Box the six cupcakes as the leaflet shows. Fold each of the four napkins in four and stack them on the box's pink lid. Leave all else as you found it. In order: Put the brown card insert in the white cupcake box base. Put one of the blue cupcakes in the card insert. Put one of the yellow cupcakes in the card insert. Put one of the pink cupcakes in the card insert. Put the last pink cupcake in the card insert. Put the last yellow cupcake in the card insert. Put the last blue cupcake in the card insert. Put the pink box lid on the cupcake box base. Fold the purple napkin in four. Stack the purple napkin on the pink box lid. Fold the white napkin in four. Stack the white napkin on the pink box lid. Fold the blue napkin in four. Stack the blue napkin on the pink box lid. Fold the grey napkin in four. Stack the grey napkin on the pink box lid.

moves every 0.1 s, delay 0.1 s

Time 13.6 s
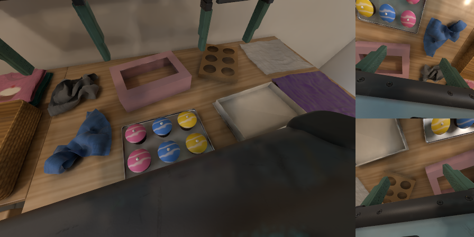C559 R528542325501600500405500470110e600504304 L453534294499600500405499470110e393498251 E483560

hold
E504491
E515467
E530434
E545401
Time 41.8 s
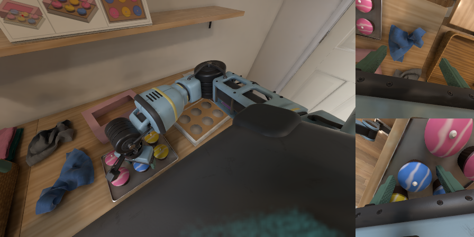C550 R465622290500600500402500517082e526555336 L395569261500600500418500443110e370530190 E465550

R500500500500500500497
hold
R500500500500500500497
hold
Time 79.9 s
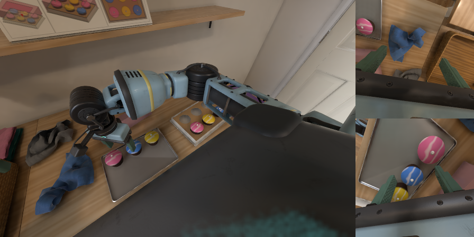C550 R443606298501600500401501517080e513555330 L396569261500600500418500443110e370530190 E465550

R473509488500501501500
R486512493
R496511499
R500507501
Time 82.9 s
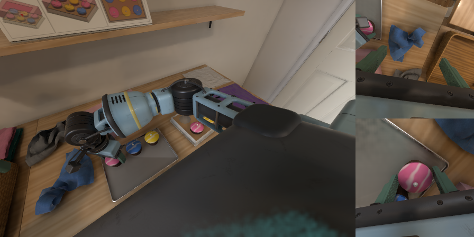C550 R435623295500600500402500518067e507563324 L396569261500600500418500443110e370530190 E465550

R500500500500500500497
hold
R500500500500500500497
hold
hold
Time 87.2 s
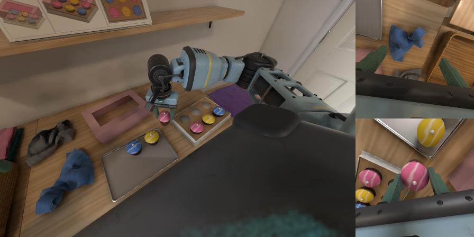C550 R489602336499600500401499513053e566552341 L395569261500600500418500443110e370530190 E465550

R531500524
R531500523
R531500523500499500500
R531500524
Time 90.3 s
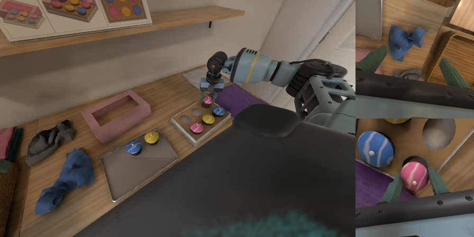C550 R542616376501600500400501509053e601552328 L396569261500600500418500443110e370530190 E465550

R500505500
R500505500
R500505500
R500505500
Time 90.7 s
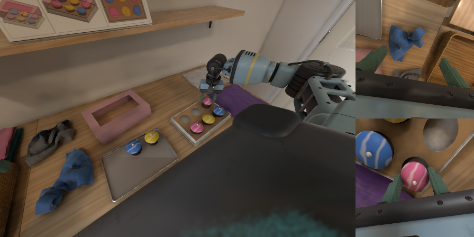C550 R542619376501600500400501509053e601553328 L396569261500600500418500443110e370530190 E465550

R500505500e500497500
R500504500
R500504500
R500505499
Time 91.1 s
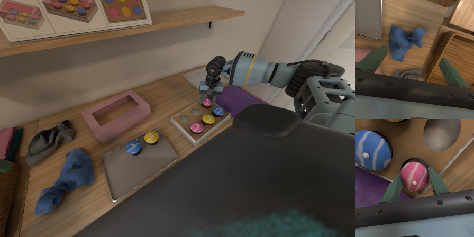C550 R542621376501600500400501509053e601553329 L395569261500600500418500443110e370530190 E465550

R500505500
R500500500
R501499500500500500509
hold
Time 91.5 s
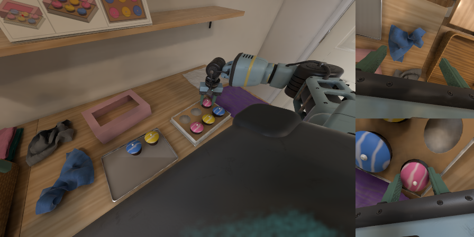C550 R542622376501600500400501509053e601553329 L395569261500600500418500443110e370530190 E465550

R500499500
hold
hold
R500500500500500500531
hold
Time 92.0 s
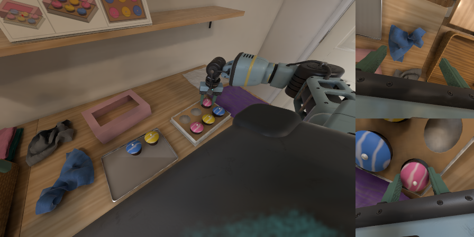C550 R542621376500600500400500509067e601553329 L395569261500600500418500443110e370530190 E465550

hold
hold
hold
hold
R500495500
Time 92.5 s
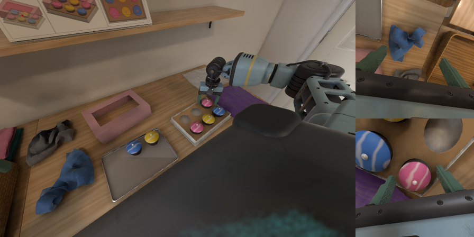C550 R542621376500600500400500509084e601553329 L395569261500600500418500443110e370530190 E465550

R500488500
R500478500
R498471498
R491469492
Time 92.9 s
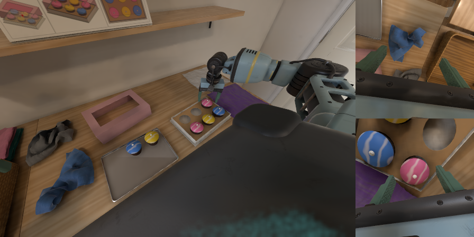C550 R542613376500600500400500509084e602551328 L395569261500600500418500443110e370530190 E465550

R482473485
R472484479500501500500
R466496474499502500497
R464501472
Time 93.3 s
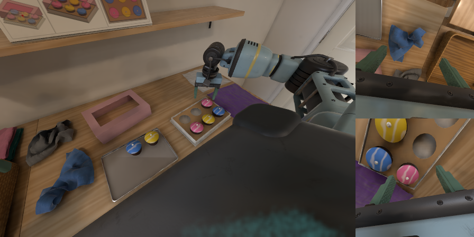C550 R531605368501600500401501510081e598550331 L395569261500600500418500443110e370530190 E465550

R464501472500501501497
R465501472500501501500e480500510
R465501472500501500500
R464500472500501500500
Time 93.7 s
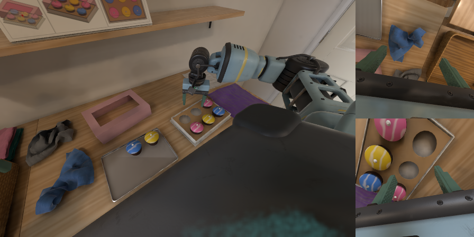C550 R515606355500600500401500512078e589551335 L395569261500600500418500443110e370530190 E465550

R464500472
R465501472499501500500
R465501472499502500500
R464500472500502501500
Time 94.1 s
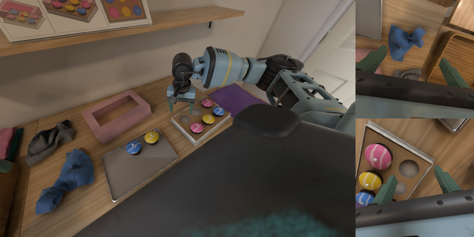C550 R499606343500600499401501514078e576553339 L395569261500600500418500443110e370530190 E465550

R464500472e465501507
R465501471500501500500e463500505
R465500472
R465500472500501500500
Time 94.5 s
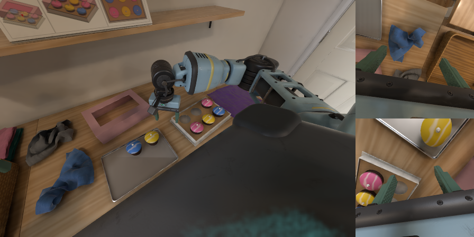C550 R482606329500600500401500516078e560554342 L395569261500600500418500443110e370530190 E465550

R466503472499502500500
R471505477
R478509483
R488512491
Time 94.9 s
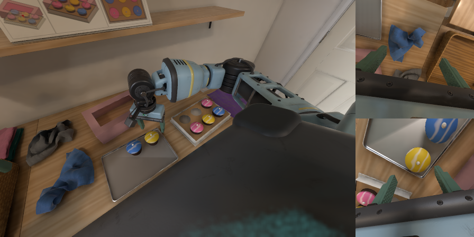C550 R471608320500600499402500517078e545556341 L395569261500600500418500443110e370530190 E465550

R496511497
R500506500
hold
hold
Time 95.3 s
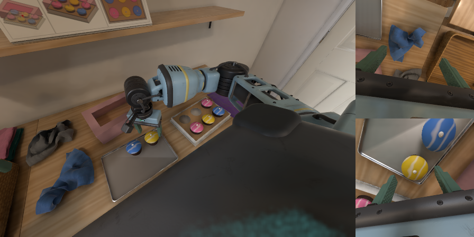C550 R470611320500600499402500517078e544558340 L395569261500600500418500443110e370530190 E465550

hold
R500502500
R500504501
R500508501
R500512500
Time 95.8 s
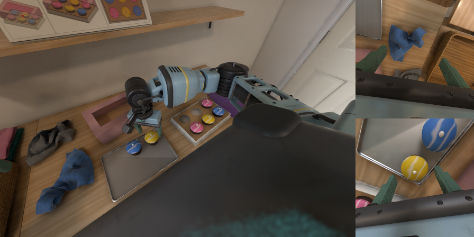C550 R470613320500600499402500517078e544559340 L395569261500600500418500443110e370530190 E465550

R500516500
R500517501
R500516501
R500513500
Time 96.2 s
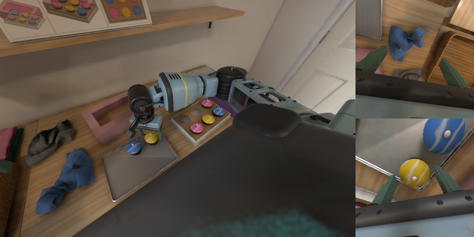C550 R470620320500600499401500517078e545562340 L395569261500600500418500443110e370530190 E465550

R500509500
R500506500
R500503500
hold
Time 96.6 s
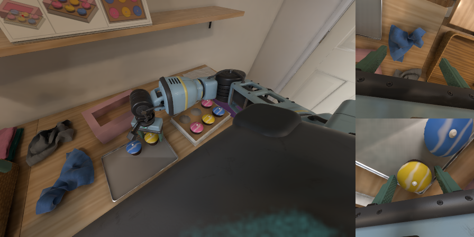C550 R470623320500600499401500517078e545564339 L395569261500600500418500443110e370530190 E465550

hold
R500500500500500500497
R500500500500500500496
hold
R500500500500500500497
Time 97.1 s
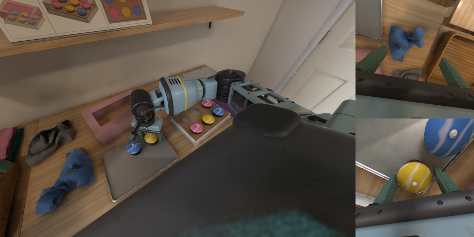C550 R470623320500600499401500517074e545564339 L395569261500600500418500443110e370530190 E465550

hold
R500500500500500500497
hold
R500499500500500500497
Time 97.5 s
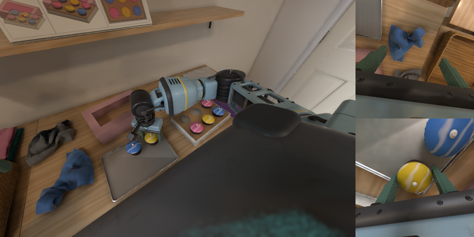C550 R470623320500600499401500517068e545564339 L395569261500600500418500443110e370530190 E465550

hold
R500500500500500500497
hold
hold
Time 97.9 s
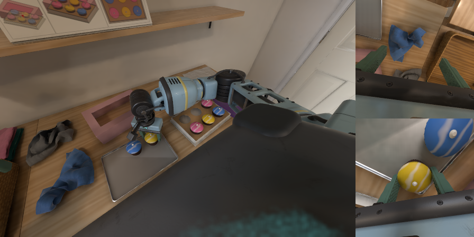C550 R470623320500600499401500517062e545564339 L395569261500600500418500443110e370530190 E465550

hold
R500500500500500500497
R500500500500500500496
R500500500500500500509
R500500500500500500497
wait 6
R500496500
R500491500
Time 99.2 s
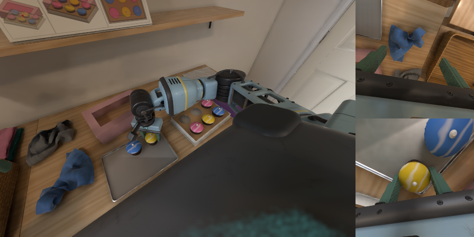C550 R470623320500600499401500517058e545563339 L395569261500600500418500443110e370530190 E465550

R500482500
R500474500
R500467500
R502465500
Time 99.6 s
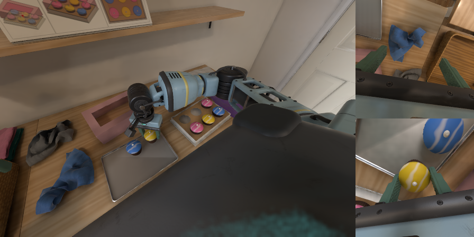C550 R470614320500600499402500517058e545558340 L395569261500600500418500443110e370530190 E465550

R509470506
R518477513e519485504
R525488519500499500500e528489504
R528496522
